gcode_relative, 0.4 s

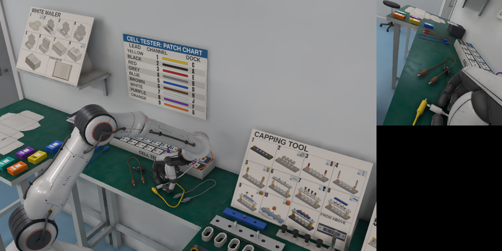R 539 -220 -3, -19 15 -97, 62 78 0, 8, tips 25 45 154, 25 88 156, 9 62 105, -14 57 94, -30 56 84. Base. Camera -620 -691 983, 83 26 -49, 29 -96 -1

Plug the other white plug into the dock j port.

G91 G1 X0.0 Y0.0 Z0.0 A0.0 B0.0 C0.0 S0.0
M100 (thumb) -0.9 5.3 -0.3
M100 (index) 0.3 -7.5 0.1
